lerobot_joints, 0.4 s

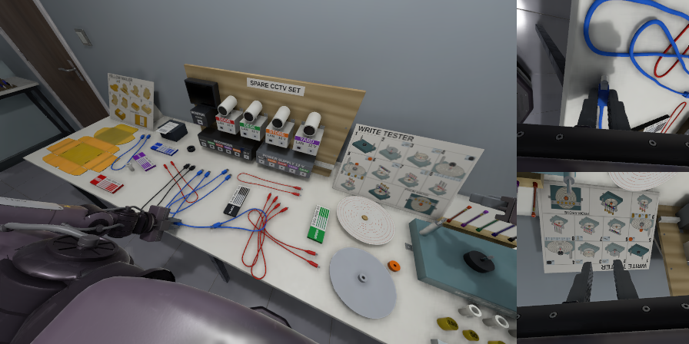R joints 18 102 -15 119 -36 -2 106, 553 -355 316, 76 20 -61, -25 97 0, 26. L joints 32 112 -96 120 5 -1 6, 295 456 25, 52 -12 -85, 85 15 50, 12. Torso joints 741. Base. Head 24 46. Camera 126 33 653, 63 28 -72, 41 -91 0
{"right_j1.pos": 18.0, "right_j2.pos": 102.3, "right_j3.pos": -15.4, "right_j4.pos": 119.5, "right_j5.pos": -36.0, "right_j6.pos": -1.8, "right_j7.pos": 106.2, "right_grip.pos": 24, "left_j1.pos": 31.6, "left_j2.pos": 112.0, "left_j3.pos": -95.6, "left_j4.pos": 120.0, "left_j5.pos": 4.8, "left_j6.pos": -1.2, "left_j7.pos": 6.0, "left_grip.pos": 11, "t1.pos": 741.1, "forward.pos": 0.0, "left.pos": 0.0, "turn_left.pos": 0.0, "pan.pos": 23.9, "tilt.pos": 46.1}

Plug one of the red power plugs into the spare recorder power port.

{"right_j1.pos": 18.0, "right_j2.pos": 102.3, "right_j3.pos": -15.4, "right_j4.pos": 119.5, "right_j5.pos": -36.0, "right_j6.pos": -1.8, "right_j7.pos": 106.2, "right_grip.pos": 24, "left_j1.pos": 31.5, "left_j2.pos": 112.0, "left_j3.pos": -95.5, "left_j4.pos": 119.9, "left_j5.pos": 4.7, "left_j6.pos": -1.1, "left_j7.pos": 6.0, "left_grip.pos": 22, "t1.pos": 741.1, "forward.pos": 0.0, "left.pos": 0.0, "turn_left.pos": 0.0, "pan.pos": 23.9, "tilt.pos": 46.1}
